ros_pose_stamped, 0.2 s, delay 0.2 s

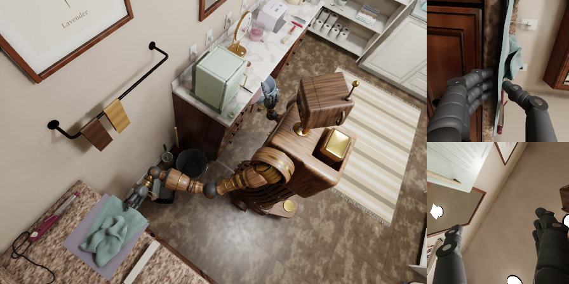R 314 -254 1057, 44 9 90, -75 58 31, 126, tips 0 -75 145, 23 74 147, 0 74 147, -23 74 147. L 567 770 862, -6 99 -11, -1 11 99, 16, tips 0 17 144, 23 -17 146, 0 -17 146, -23 -18 146. Camera 197 712 2105, 16 -40 -90, -82 -56 10
right_pose: {position: {x: 0.3139, y: -0.2538, z: 1.0572}, orientation: {x: 0.064, y: 0.219, z: 0.451, w: 0.863}}
right_gripper: {position: 0.1261}
right_thumb: {thumb_x: 0.0000, thumb_y: -0.0753, thumb_z: 0.1451}
right_index: {index_x: 0.0230, index_y: 0.0737, index_z: 0.1467}
right_middle: {middle_x: 0.0000, middle_y: 0.0737, middle_z: 0.1467}
right_ring: {ring_x: -0.0230, ring_y: 0.0737, ring_z: 0.1467}
left_pose: {position: {x: 0.5668, y: 0.7696, z: 0.8621}, orientation: {x: 0.022, y: -0.743, z: -0.668, w: 0.019}}
left_gripper: {position: 0.0157}
left_thumb: {thumb_x: 0.0000, thumb_y: 0.0169, thumb_z: 0.1439}
left_index: {index_x: 0.0230, index_y: -0.0171, index_z: 0.1460}
left_middle: {middle_x: 0.0000, middle_y: -0.0165, middle_z: 0.1462}
left_ring: {ring_x: -0.0230, ring_y: -0.0177, ring_z: 0.1462}

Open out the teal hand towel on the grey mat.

right_index: {index_x: 0.0230, index_y: 0.0736, index_z: 0.1468}
right_middle: {middle_x: 0.0000, middle_y: 0.0736, middle_z: 0.1468}
right_ring: {ring_x: -0.0230, ring_y: 0.0736, ring_z: 0.1468}
left_pose: {position: {x: 0.5670, y: 0.7693, z: 0.8618}, orientation: {x: 0.021, y: -0.744, z: -0.668, w: 0.019}}
left_gripper: {position: 0.0048}
left_thumb: {thumb_x: 0.0000, thumb_y: 0.0115, thumb_z: 0.1442}
left_index: {index_x: 0.0230, index_y: -0.0120, index_z: 0.1465}
left_middle: {middle_x: 0.0000, middle_y: -0.0112, middle_z: 0.1469}
left_ring: {ring_x: -0.0230, ring_y: -0.0120, ring_z: 0.1466}
